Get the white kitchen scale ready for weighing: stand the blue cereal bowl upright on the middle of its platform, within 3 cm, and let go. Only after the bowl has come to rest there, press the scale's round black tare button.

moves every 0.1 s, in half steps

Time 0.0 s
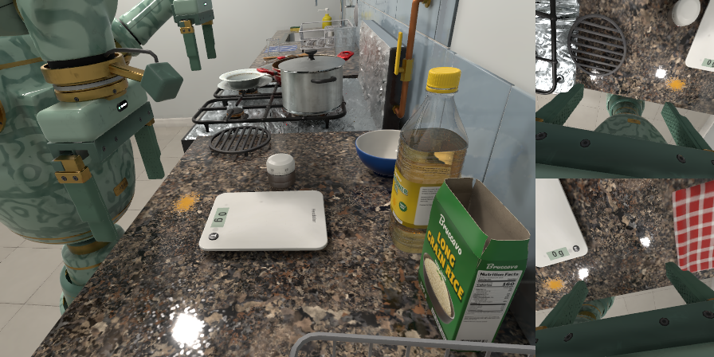C531 R456551326500600500488500401110e389496299 L460535440501600500487500401110e448492511

hold
L506502499498496500500
L520508496496492498492
L537516493494484497500
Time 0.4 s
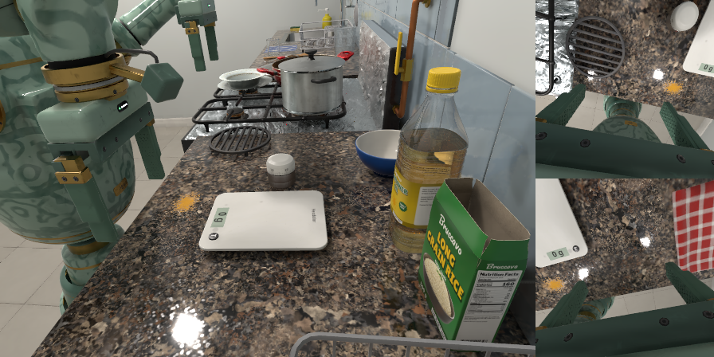C531 R456551326500600500488500401110e390496299 L463536440501600498491498400102e448492511

R498498500 L553524491490478495490
L565530488487474493500
L573532487485470491494
L577534485483468491500
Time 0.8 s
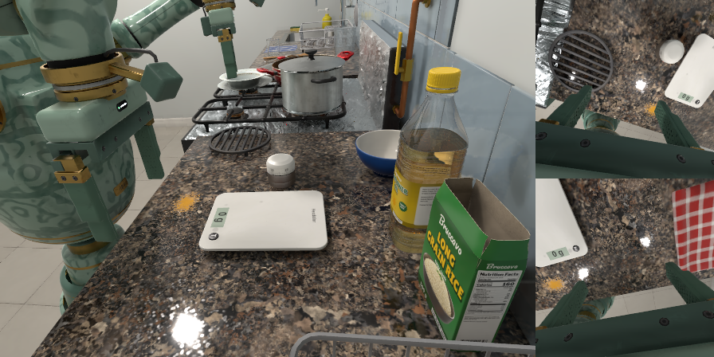C531 R456551326500600500488500401110e389496299 L477542437507599489512488401089e451499511

L579534487483468491493
L579532487485468491500
L577532487485468491494
L577532485483466491500
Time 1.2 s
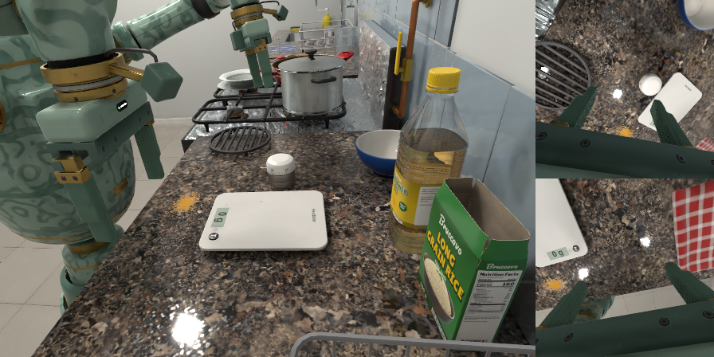C531 R456551326500600500488500401110e389496299 L494550434515597480534476409077e455506510

L579532487483466491494
L579532487485468491500
L579532487485468491493
L579532487483468491500
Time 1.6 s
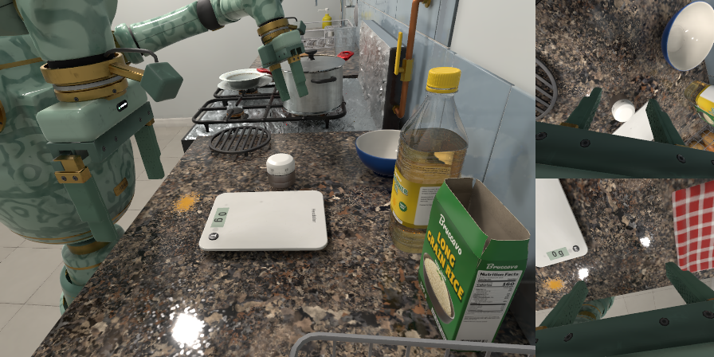C531 R456551326500600500488500401110e389496299 L512557430526593474553464423064e458514506

L579532487483468489494
L581536487485468489500
L583542485485468491497
L579548483485472493500
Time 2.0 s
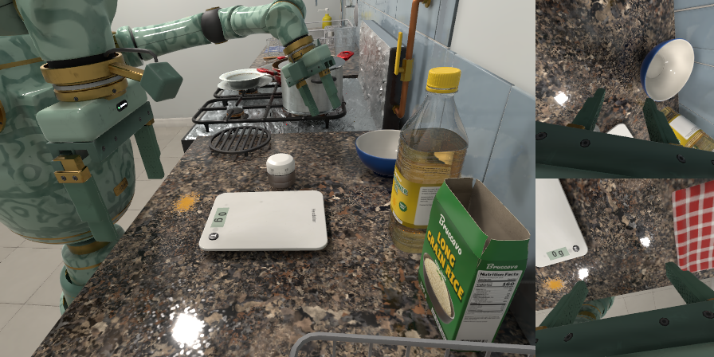C531 R456551326500600499488500401110e389496299 L529565427537588471567453442055e461522499

L569550482489478493500
L549544484493486495500
L529534485496492496500
L513520491
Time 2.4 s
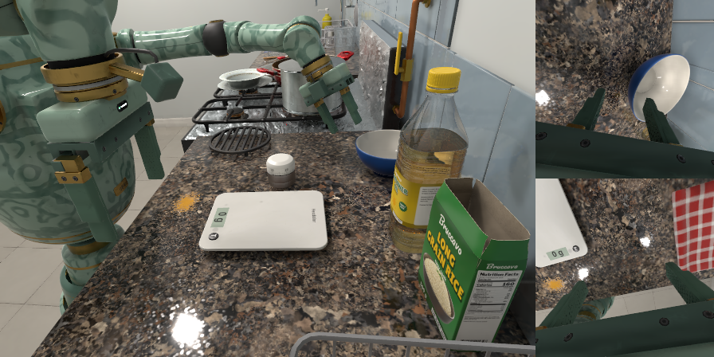C531 R456551326500600500488500401110e389496299 L539574424541586470571449451055e463529490

L504508496500500498500
hold
hold
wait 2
L498496502
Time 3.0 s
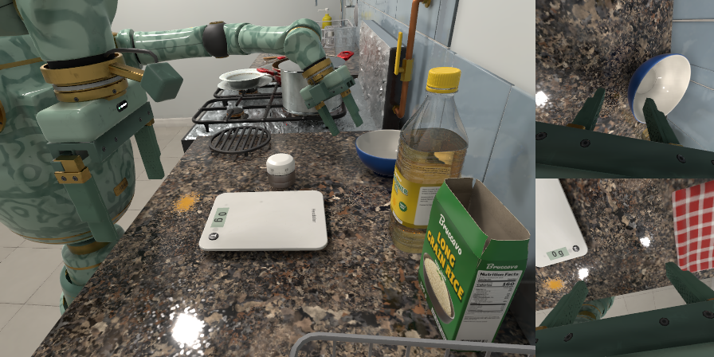C531 R456551326500600500488500401110e389496299 L539575424542586470570449451055e463530490

hold
hold
L500500498
L505512493
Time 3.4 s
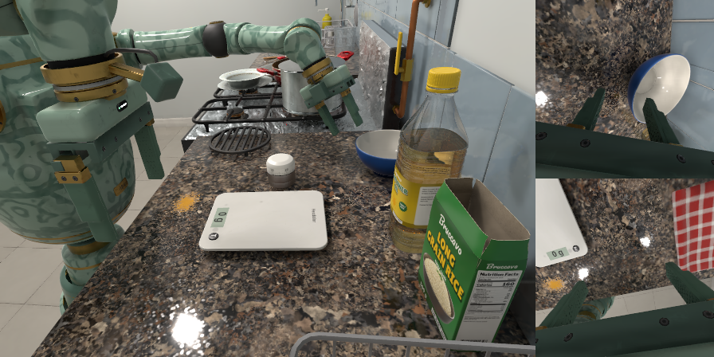C531 R456551326500600500488500401110e389496299 L539575423542586470570449451055e463530490

L513526487
L520540482
L526546480
L520540482
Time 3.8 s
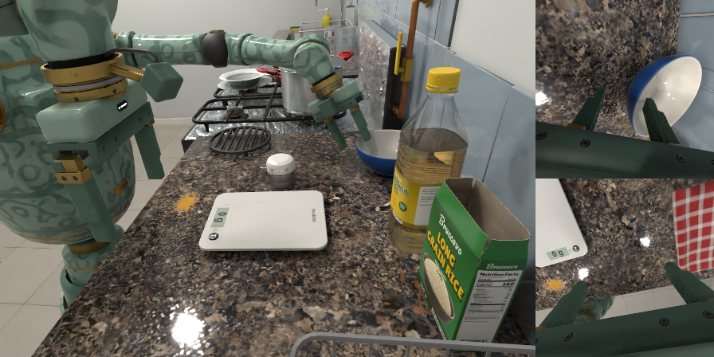C531 R456551326500600500488500401110e389496299 L544584420541586470570449451055e463534481

L513530489500500498479
L500518500
L493510507
L491506507
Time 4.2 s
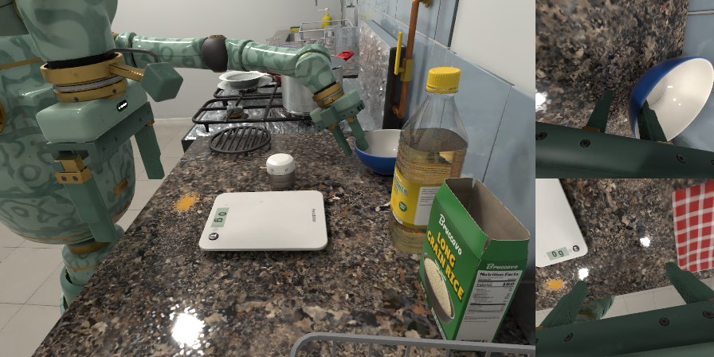C531 R456551326500600500488500401110e389496299 L544587419542586470570448451034e462537479

hold
hold
L500500500500500500466
hold
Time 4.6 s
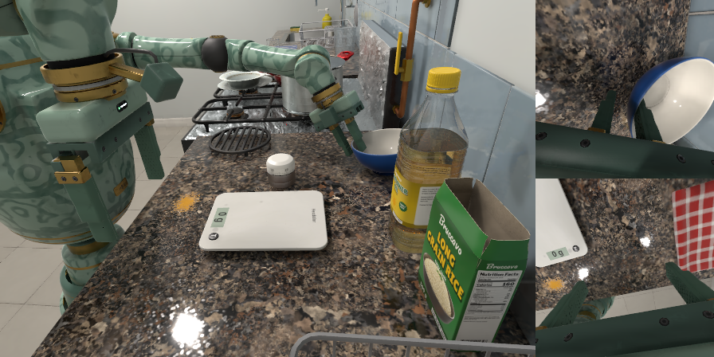C531 R456551326500600500488500401110e389496299 L544588419542586470570448451012e463537480

hold
hold
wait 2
R495508514500500500481 L498482502
R491518529500500500460 L498462500
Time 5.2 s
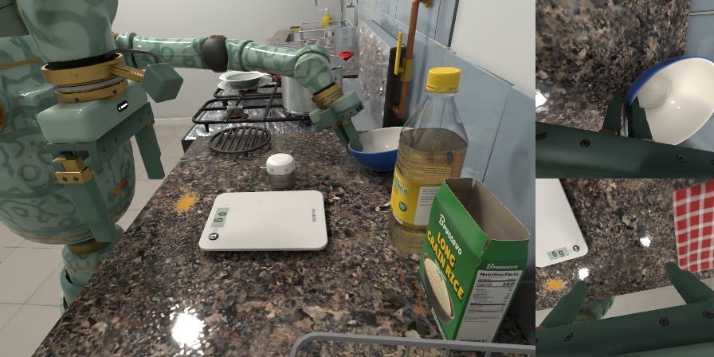C531 R456552327500600500488500401106e390496299 L544587420542586470570449451010e463537480

R486528547500500500460 L495436494500502500500
R481534560500500500460 L485420489500506500500
R480536564502500500460 L461426473502514502500
R481536560502500500464e521502506 L438446455506522503500
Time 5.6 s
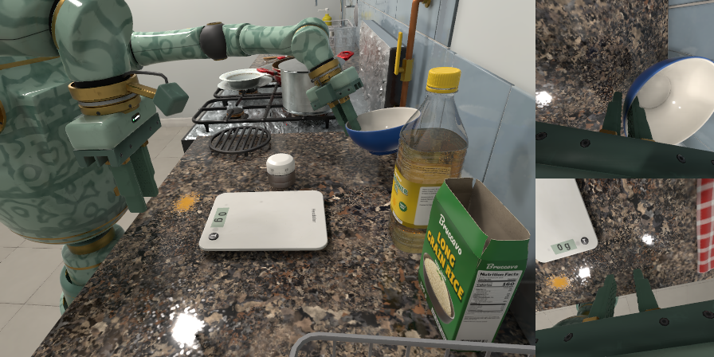C531 R453559339500600500488500401026e393495300 L540573417539587470568451446010e463529480

R486528545 L421470443508528503500
R491518529 L414488439509532505500
R493508515 L412498440507534507500
L410498438507534507500
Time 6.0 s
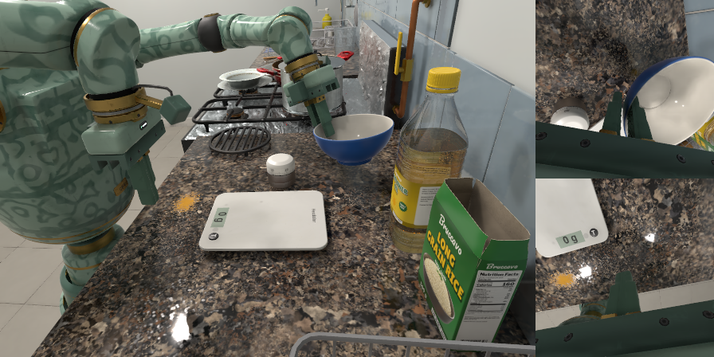C531 R451563346500600500488500401000e396495302 L524570406529590469558457431010e463524480

L410498438509532505500
L410498438509532505500
L412502442507532507500e495502470
L415508443507532507500
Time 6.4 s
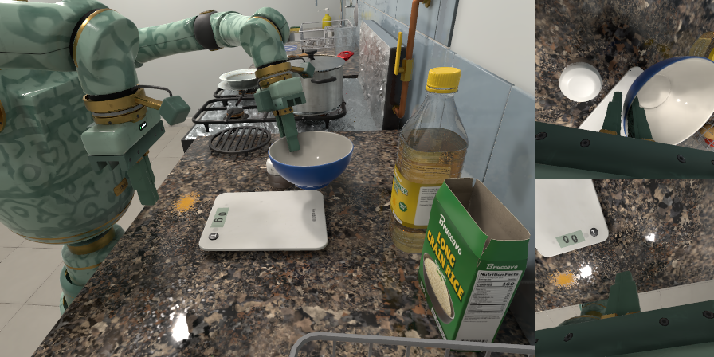C531 R451563346500600500488500401000e396495302 L503570392515594470539466414010e462523473

L425518450507528505500
L440526459504522504500
L462528475502512502500
R500498502 L483526489500506500500
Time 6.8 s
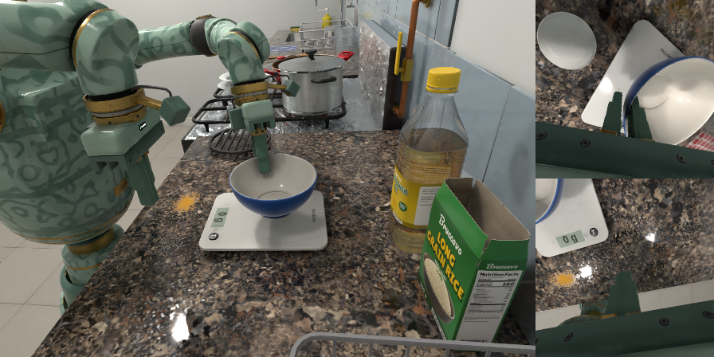C531 R451563346500600500488500401000e396495302 L490576384507596473525472407010e460525466

L496514498498502500500
hold
hold
hold
hold
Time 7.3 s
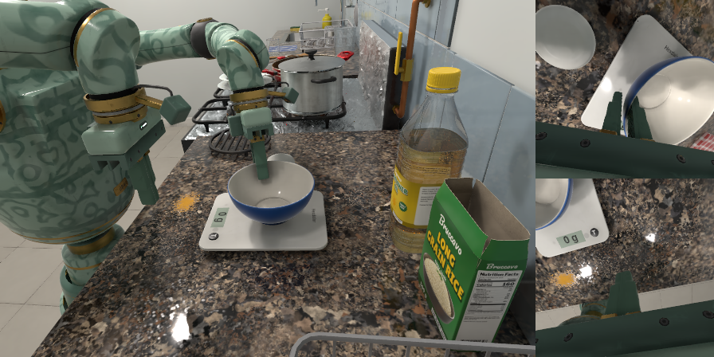C531 R451563346500600500488500401000e396495302 L490578383507596473524472407010e460526466

hold
R496498500
L498496500498500498500
hold
hold
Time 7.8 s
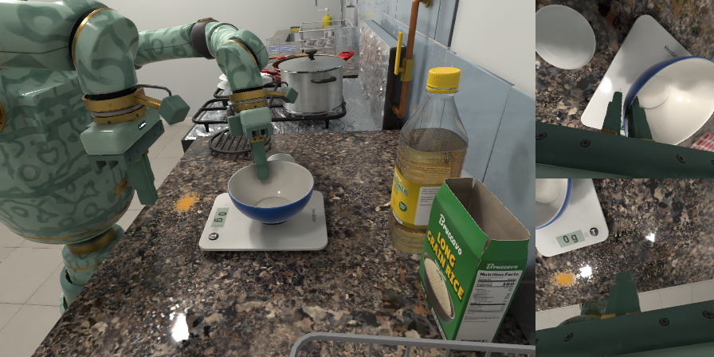C531 R451563346500600500488500401000e395495301 L489578383507596473524472407010e460526467

hold
L498504500
L496510500
L494512501
L494510501
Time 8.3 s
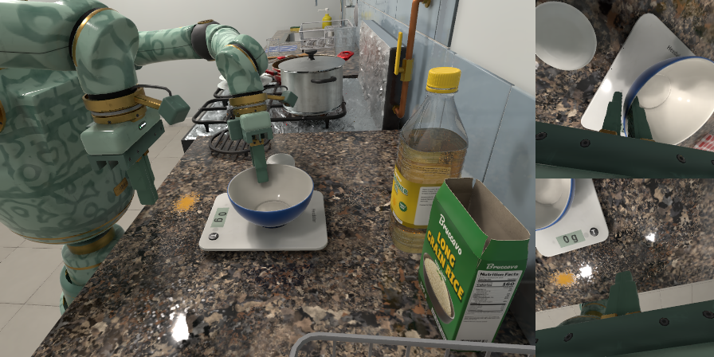C531 R451563346500600500488500401000e395495301 L489581383507596473524472407010e461527467

L496506500
hold
hold
hold
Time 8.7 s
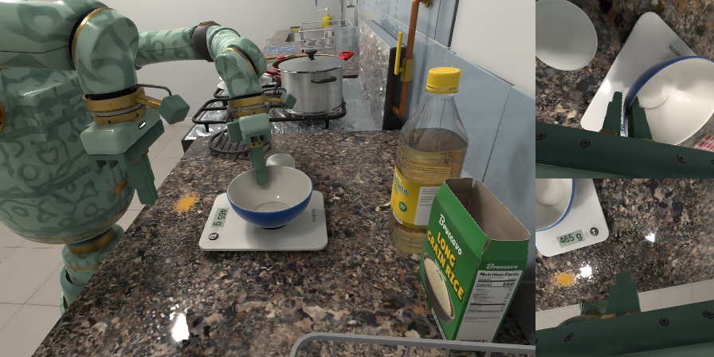C531 R451563346500600500488500401000e396495302 L489581383508595471524470408010e461528468

L498502500502500502530
hold
hold
hold
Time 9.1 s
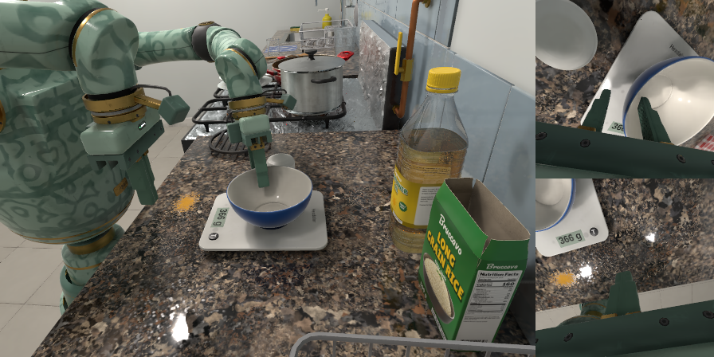C531 R451563346500600500488500401000e395495301 L489582383508596472525471407040e461528467

hold
hold
R513498511 L498482504
R530496519 L497464510500500500503
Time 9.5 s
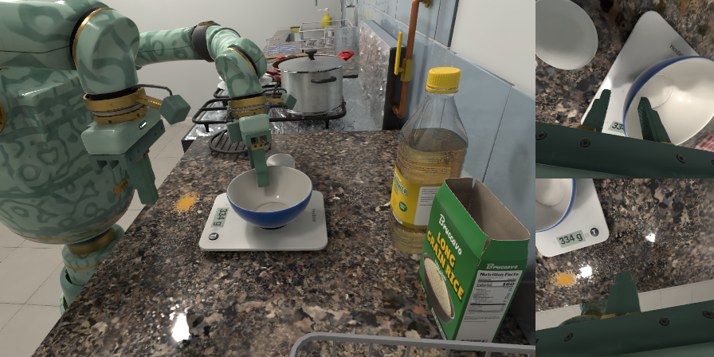C531 R452563346500600500488500401000e397495302 L488580383507596472525472407040e461527467

R547498532 L498442520
R558506539 L499428530500500500531
R560530539e568506540 L512428549
R555556535e565522532 L526438566500500500528
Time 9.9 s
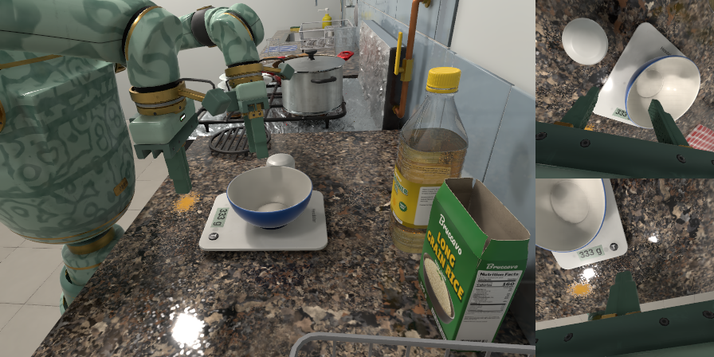C531 R464566354499600500488500401000e409493310 L489567390508596472524471407071e461519474

R534570523e550534518 L532454569
R515568511 L532466563500500502512
R502554502 L524478548
R498536500 L515484533
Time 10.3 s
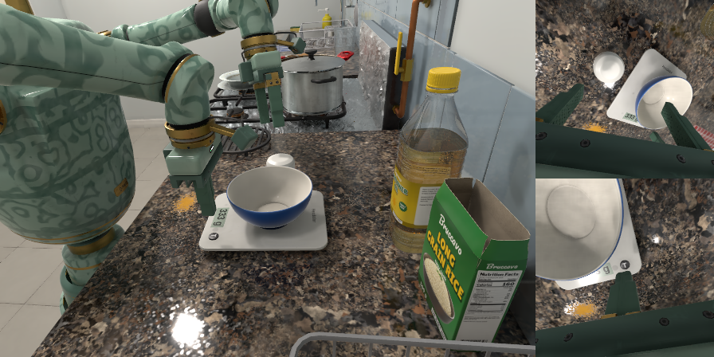C531 R469579357500600500488500401000e417499313 L496559403507596472524471407110e461515484

R498518500 L508494517
R498504500 L503498506
hold
hold
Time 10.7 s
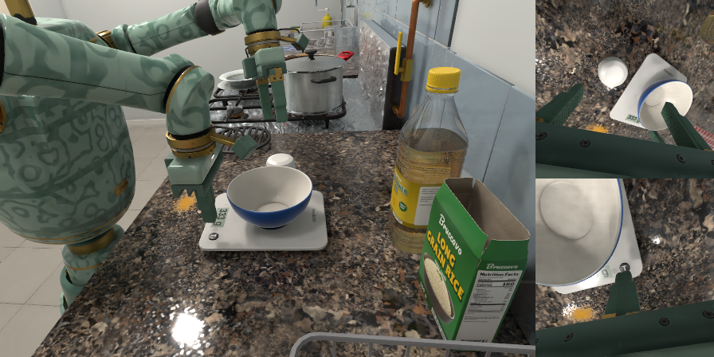C531 R469582357500600500488500401000e418500313 L497558406507596472525471407110e461514485

R500518500
R500538500
R498548498
R498544498e512526497
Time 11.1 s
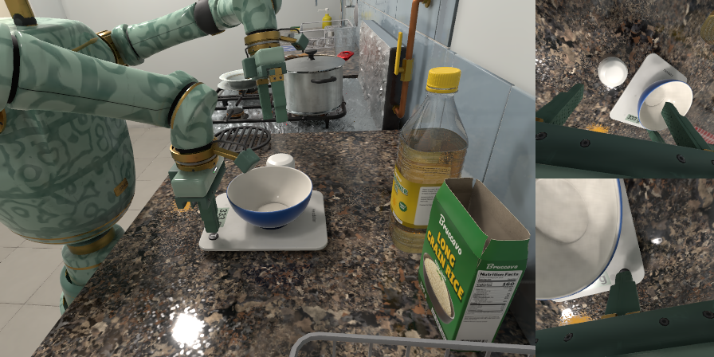C531 R469587357500600500488500401000e420503313 L497558406507596472525471407110e461514485

R498534500e510524497
R500524500
R498522500
hold
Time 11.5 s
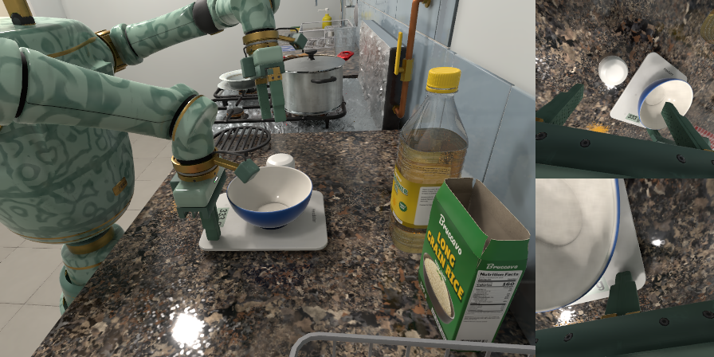C531 R469591356501600500488500401000e421505313 L497558406507596472524471407110e461514485

hold
hold
R498506500
R500488500
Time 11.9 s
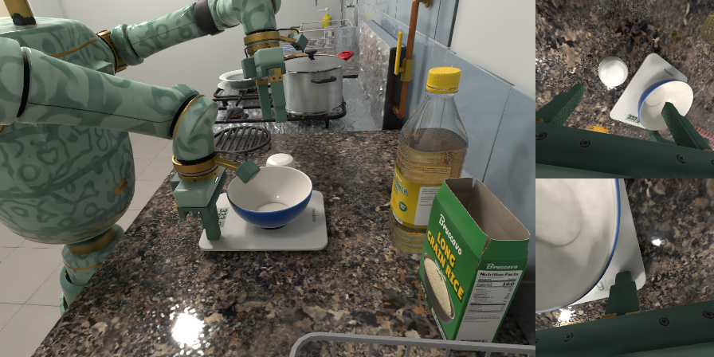C531 R469591356500600500488500401000e421505313 L497559406507596472525471407110e461514485

R500458500
R498428500500500500510
R494410501500500500507e472460497
R492404501500500500540e468458497
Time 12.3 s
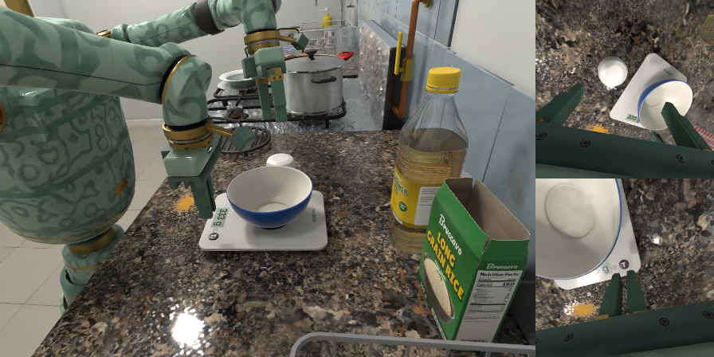C531 R468578356500600500488500401009e417498313 L497558406507596472525471407110e461514485

R472410503500500500540e461458495
R452420504500500500540e453460490
R442434505500500500540e451466488
R446448505500500502540e457474490
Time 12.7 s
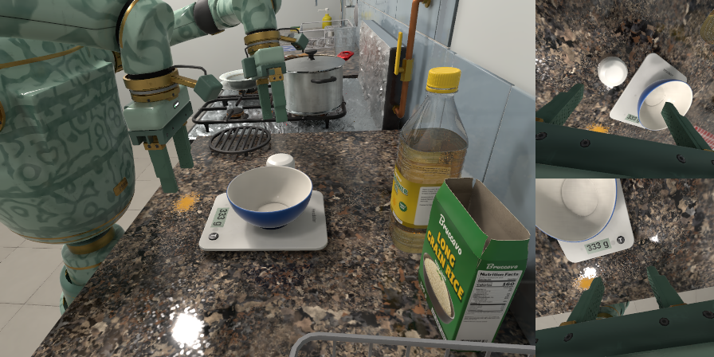C531 R460561357501600500488500401061e407490311 L497558405507596472525471407110e461514485

R458464504500500502540e469484493
R472476503500500502526
R486488501
R494496501
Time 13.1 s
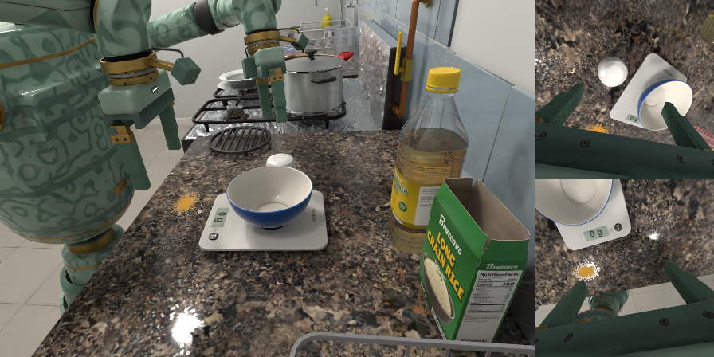C531 R454555358500600500488500401110e402487309 L497558405507596472525471407110e461514485

hold
hold
hold
hold
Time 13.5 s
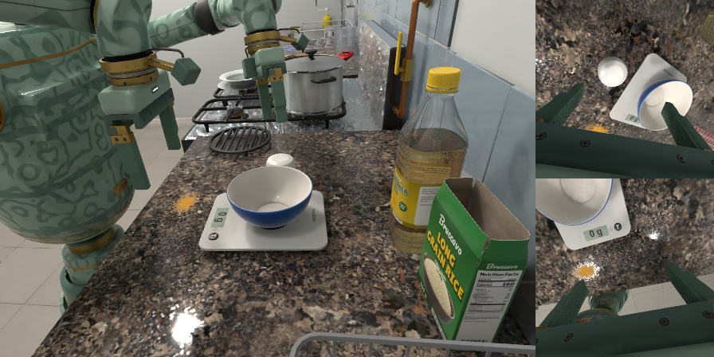C531 R454555358500600500488500401110e401487309 L497558405507596472525471407110e461514485

hold
hold
hold
hold
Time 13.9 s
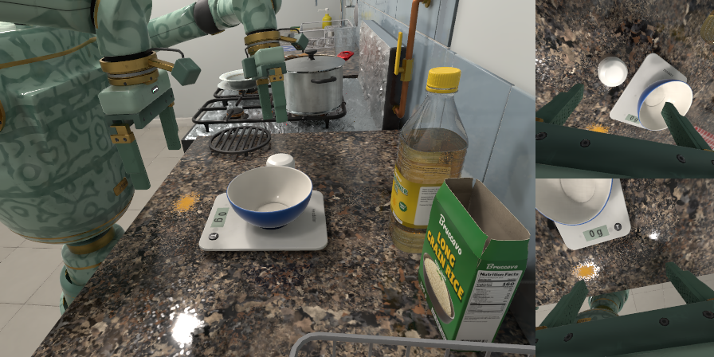C531 R454555358500600500488500401110e401487309 L497558405507596472525471407110e461514485

done
